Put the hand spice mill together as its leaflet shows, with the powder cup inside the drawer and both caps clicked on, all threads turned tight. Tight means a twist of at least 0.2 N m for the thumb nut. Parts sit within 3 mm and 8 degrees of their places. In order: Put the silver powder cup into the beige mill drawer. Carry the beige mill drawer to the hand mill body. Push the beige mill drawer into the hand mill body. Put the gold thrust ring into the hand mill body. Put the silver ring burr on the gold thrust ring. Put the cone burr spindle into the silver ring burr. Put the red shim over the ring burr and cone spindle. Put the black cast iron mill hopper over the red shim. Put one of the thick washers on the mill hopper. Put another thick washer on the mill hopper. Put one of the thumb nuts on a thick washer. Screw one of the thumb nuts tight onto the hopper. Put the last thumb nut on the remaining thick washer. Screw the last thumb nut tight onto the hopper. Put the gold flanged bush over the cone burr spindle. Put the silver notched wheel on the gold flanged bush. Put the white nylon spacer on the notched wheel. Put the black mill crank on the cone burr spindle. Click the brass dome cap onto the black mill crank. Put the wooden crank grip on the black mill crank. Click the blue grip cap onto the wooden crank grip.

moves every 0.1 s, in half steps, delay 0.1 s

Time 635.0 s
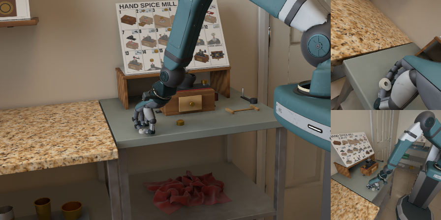C516 R479610560489599492440500580015t517525606i518567607m506543574e536482513

Rt500501500i499500500
Rt500500499i500499499m500500499
Rt500502499i501497498m500500497
Rt500504499i501495498
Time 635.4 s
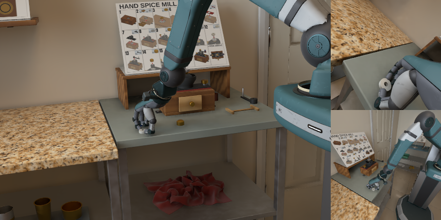C516 R479610560489599492440500580014t517526606i517566607m506543574e536482513

Rm500500497
Rt501505499i501494499m500500497
Rm500500497
Rm500500497
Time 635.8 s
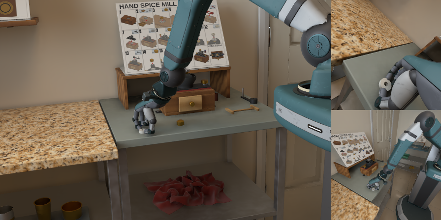C516 R479610560489599492440500580012t517527606i518565608m506544570e536482513

Rt500501499i500497499m500500497
Rm500500497
Rm500501498
Rm500501500
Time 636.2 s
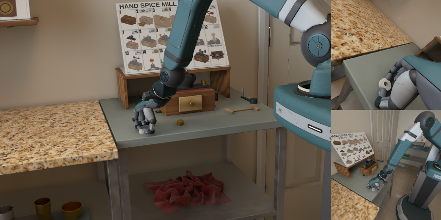C516 R479610560489599492440500580012t517527606i518565608m506544566e536482513

hold
hold
R509482513500502500500
R518460529500506500500
R529444548500512500500
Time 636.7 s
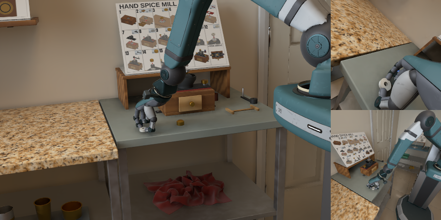C516 R480608561489599492441500581013t517527606i517565608m506545566e537481513

R539440563500514500500
R543440572500516500500
R546438575500516500500
R546438575500516500500
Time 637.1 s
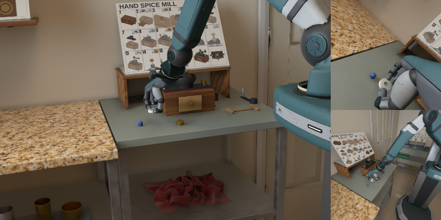C516 R488595574488599493450500587013t517527606i517565608m506545566e545474514

R547438574500516500500
R547438574499514498500
R548438576499514498500
R547440574502514499500
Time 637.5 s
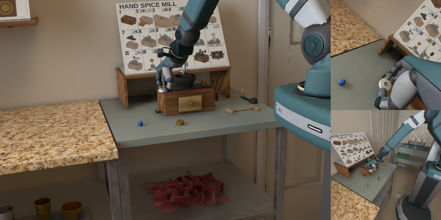C516 R498581592488599494461501592013t517527606i517565608m506545566e555469515

R547438574502514499500
R547438574500514500500
R547438574500514500500
R544442569502512499500
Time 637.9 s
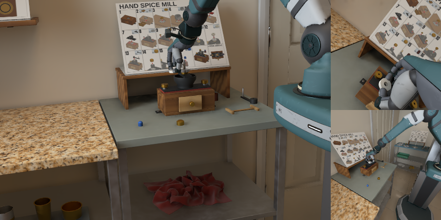C516 R507569605487599495470501595013t517527606i517565608m506545566e559468517

R540448564502510499500
R533462550500508500500
R522476536500506500500
R517488525
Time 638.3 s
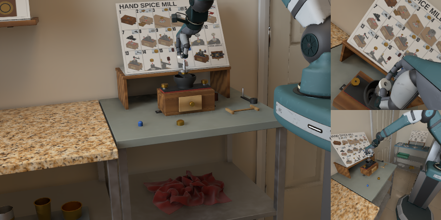C516 R514559618487599496477501597013t517527606i517565608m506545566e563469520

R514496520502502499500
R508500511
R503500505500502500500
hold
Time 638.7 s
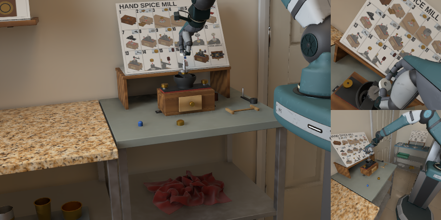C516 R516559621487599497478501597013t517527606i517565608m506545566e564470521

hold
R501514502
R501528502
R500528500
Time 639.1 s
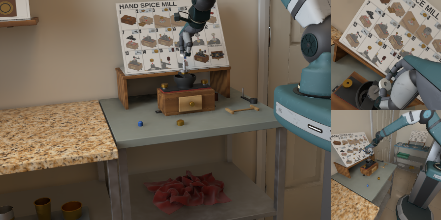C516 R516562621487599496478501598013t517527606i517565608m506545566e564471522

R500518500
R502512499
R502512499
R500508500
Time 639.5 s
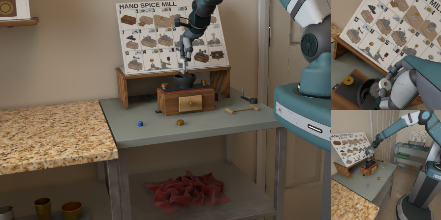C516 R516565621487599497478500598013t517527606i517565608m506545566e563472523

hold
hold
R499502498
hold
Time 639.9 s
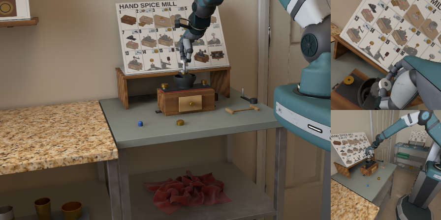C516 R516565621487599497478500598013t517527606i517565608m506545566e563473523

R502502499
hold
R501500502
R500500503
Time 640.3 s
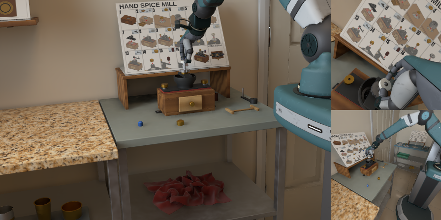C516 R516566621487599497478500598013t517527606i517565608m506545566e563473523

R498500504
R498502501
R500504497
hold
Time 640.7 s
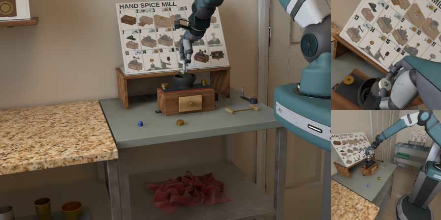C516 R516566621487599497478501598013t517527606i517565608m506545566e563473524

hold
hold
R500512500
R500526500
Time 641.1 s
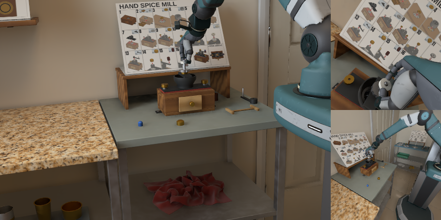C516 R516566621487599497478500598013t517527606i517565608m506545566e563473523

R500528500
R500520500
R500510500
hold
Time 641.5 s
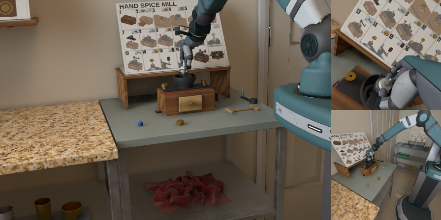C516 R516571621487599497478501598013t517527606i517565608m506545566e562475525

R500500500
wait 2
Rt500501500i500499500
Rt500499500i500501500
Rt500496501i500503500
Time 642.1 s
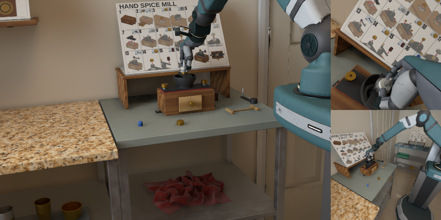C516 R516572621487599497478500598013t517527607i517566608m506545566e562475525

Rt499494500i499505499
Rt499493500i499507499m500499504
Rt499497500i499505500m500499505
Rt500500499m500500505
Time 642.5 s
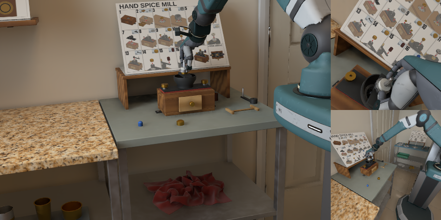C516 R516572621487599497478500598022t516520607i517572607m506544568e562475525

Rm500500504
Rm500500503
hold
hold
R507488503500502500500
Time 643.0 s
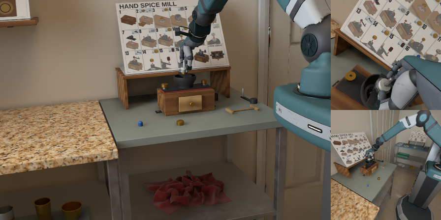C516 R516572621487599497478500598022t517521606i516573608m506544574e562475525

R516478506
R523474508500504500500
R523476508500504500500
R513484505
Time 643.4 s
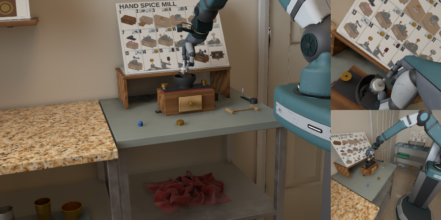C516 R520567622487599497480500598022t517521606i516573608m506544574e564473524

hold
R501500502
hold
hold
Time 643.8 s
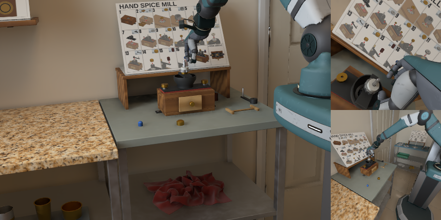C516 R521566623487599497481500598022t517521606i516573608m506544574e565473524

Rt500498504i500503505m500500504
Rt502490513i500513514m499503521
Rt501479517i501525516m498525542
Rt497471512i503527509m498548544
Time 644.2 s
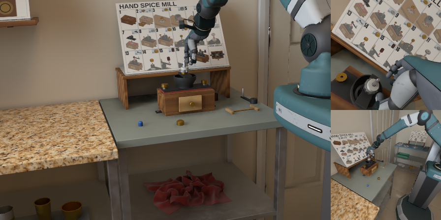C516 R521566623487599497481500598033t518515615i516583619m506544588e565473524

Rt498478505i505517502m499557528
Rt498488499m500534510
Rt500496499i502502500m500519500
hold
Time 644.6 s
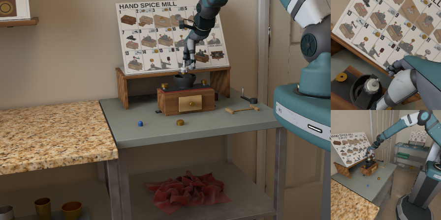C516 R521566623487599497481500598096t515488623i521606624m504601626e565473524

R504502499t500507501i500495501m500496499
R521510502500504500500t500513501i500488501m500489500
R541520506502506499500t500513501i500489500m500488500
R557530509503506498500t500512500i500492499m500488500
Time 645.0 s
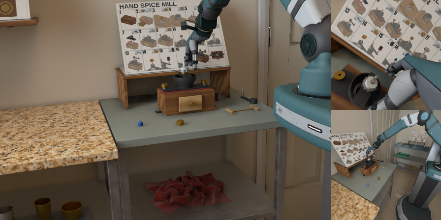C516 R525568624487599498483500598079t516500625i521593626m504594625e566473525

R565534508502506496500t499512500i500492499m500488500
R569534511501506494500t499512500i500488500m500488500
R570534509501506494500t500512500i500488500m500488500
R569534511501506494500t500510500i500488500m500495500
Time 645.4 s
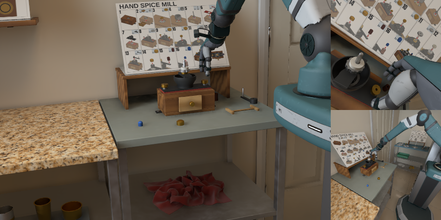C516 R537574626490599499486499599055t515512625i521583625m504581625e569474527

R570534509501506494500t500502500i500495500m500495500
R570534509499506496500t500502500i501496500m500496500
R571534511499506496500t500502500m500498500
R570534512501506494500t501512498i500491499m500496499
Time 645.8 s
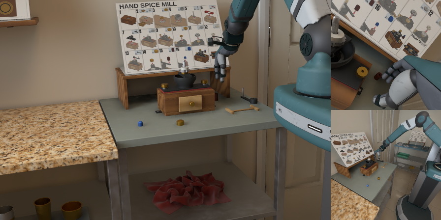C516 R551582627493600499490500600041t515518625i521575625m504574625e574476530

R569536511502506496500t500504499i500497499m500498499
R570534509501506494500t500499500i500501500m500499500
R570534509499506496500m500501501
R569532511499506496500
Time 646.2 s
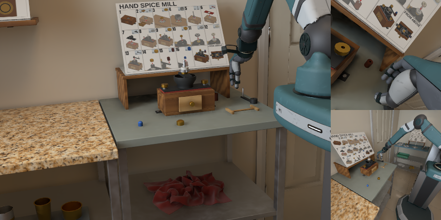C516 R568590630496600500495500600036t515522624i521573625m504573625e581481534

R566532510499506496500
R555526508502504496500t500499500
R541520506500502497500
R529514504500502497500
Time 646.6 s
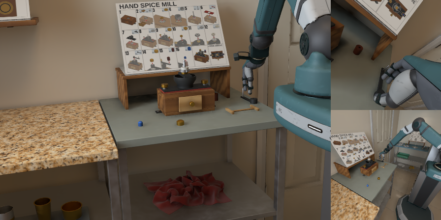C516 R579596632499600500498500600038t515521624i521573625m504573626e585484537

R524510503
R516506501
hold
R500500500500500500500
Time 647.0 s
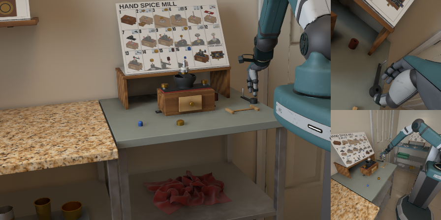C516 R582597632500600500499500600038t515520624i521573625m504573626e587485538

hold
R500504500
R499518498
R499534498
R500536500
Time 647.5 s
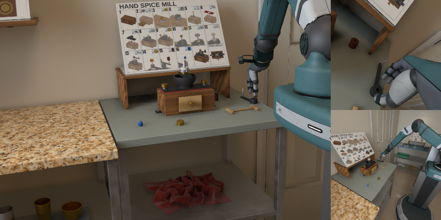C516 R582600632500600500499500600038t515520624i521573625m504573626e587488539

R500528500
R500514500
hold
hold
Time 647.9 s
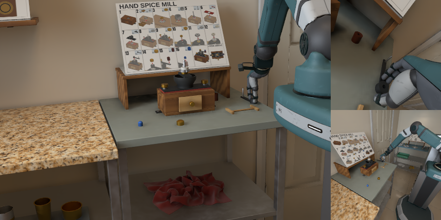C516 R582604632500600501499499600038t515520624i521573625m504573626e587490540

Rt500505500i500496500m500494500
hold
Ri500495500m500494499
Rt500504500i500495500m500494499
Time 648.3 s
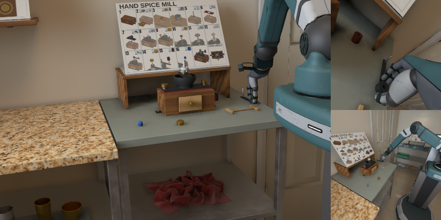C516 R582604632500600501499499600029t515525624i521570625m504568625e587490540

Rt500504500i500495500m500495500
Rt500504500i500495500m500496500
Rt500499500i500495500m500501500
Ri500495500
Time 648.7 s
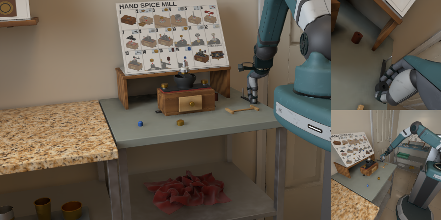C516 R582604632500600501499499600023t515527625i521566626m504565626e587490540

Rt500501500i500499500m500499500
Rt501510498i500496499m500496499
Rt501518496i499492497m500494498
Rt502522493i499488495m500493497
Rt502520494i499488496
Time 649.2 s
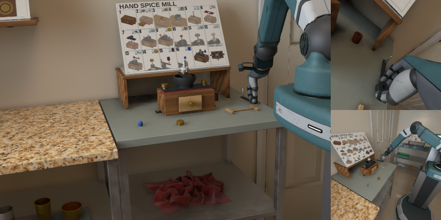C516 R582604632500600501499499600020t515528624i521563625m504564625e586490540

Rt502520494m501492498
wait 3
R488482496500498500500
R470460492500496500500
R448444485500492500500
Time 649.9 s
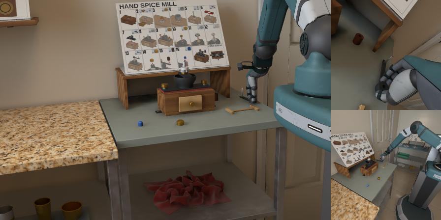C516 R580602632500600500498500600020t515528624i521563625m504564626e586489540

R432438477500488500500
R422436476500486500500
R418436477500486500500
R418438477498486501500
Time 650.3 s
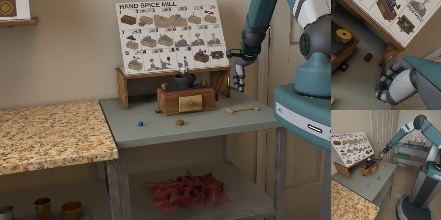C516 R564588627500600501488499599020t515528624i521563625m504564626e579478532

R418440477498488501500
R416440478500486503500
R415440479501486502500
R414438482498486501500
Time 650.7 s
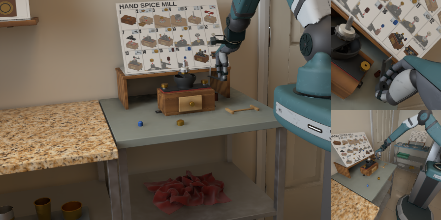C516 R547575622499600500478499598020t515528624i521563625m504564626e574471525

R415438484498486501500
R415438487500488503500
R418436491501488502500
R423440498500488500500
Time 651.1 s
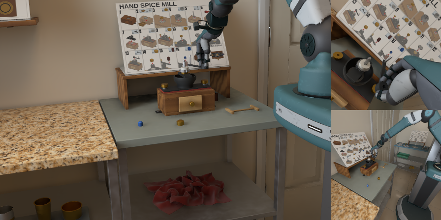C516 R530562619498600500469500595020t515528624i521563625m504564626e569468520

R432444504500490500500
R446458504500494500500
R461472503500496500500
R470486502500496500500
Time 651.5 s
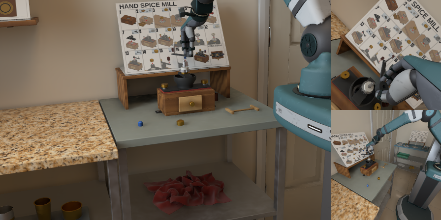C516 R518553620498600499464500593020t515528624i521563625m504564626e565468519

R477496502m500492496
R487500502501498502500
hold
R499498498
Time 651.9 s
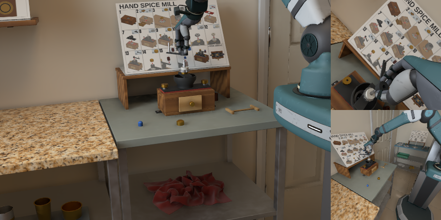C516 R515553621498600500462500593020t515528624i521563625m504564625e564469520

hold
hold
hold
R501512502499508506500
R501524502500514510500
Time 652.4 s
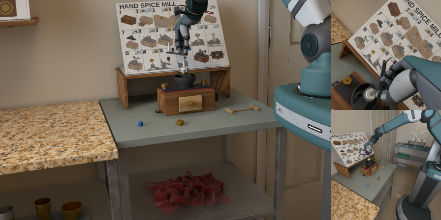C516 R515554621497600499464499593020t515528624i521563625m504564625e564469520

R503526500501510509500
R502518499
R502514499
R500512500
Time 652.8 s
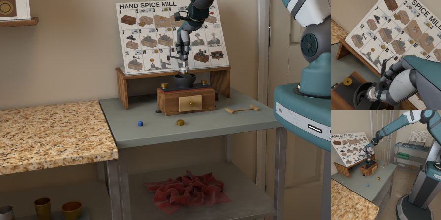C516 R515558621493600500468498595020t515528624i521563625m504564625e564470520

R500510500
R500508500
hold
hold
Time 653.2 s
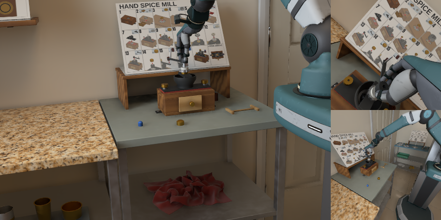C516 R515560621493600500468498595020t515528624i521563625m504564625e563471521

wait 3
R499508498500496497500
R499516498501494494500
R497518500502492496500t500520494
R497512500502494496500
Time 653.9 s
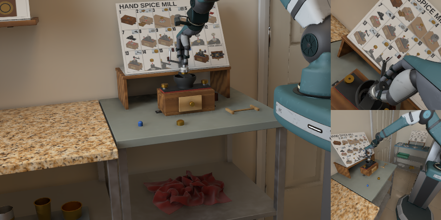C516 R515562621495600500466498594020t515528624i521563625m504564625e563471522

R499506498
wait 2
R500500500t501515496i500491498m500494498
Rt500505499i500497499m500498499
Rt500499500i500501500m500501500
